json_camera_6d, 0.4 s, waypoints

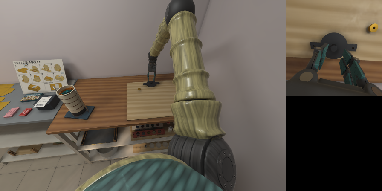R 83 -179 1058, -1 73 68, -99 -9 9, 46. Base. Head -44 43. Camera 678, 0 -73 -68
{"arm": {"position": [0.083, -0.179, 1.058], "rotation": [-0.123, 0.674, -0.729, -0.992, -0.087, 0.087], "gripper": 0.046}, "base": [0.000, 0.000, 0.000], "head": [-0.767, 0.751]}

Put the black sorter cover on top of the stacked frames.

{"arm": {"position": [0.091, -0.179, 1.064], "rotation": [-0.122, 0.679, -0.724, -0.992, -0.085, 0.088], "gripper": 0.046}, "base": [0.000, 0.000, 0.000], "head": [-0.766, 0.751]}
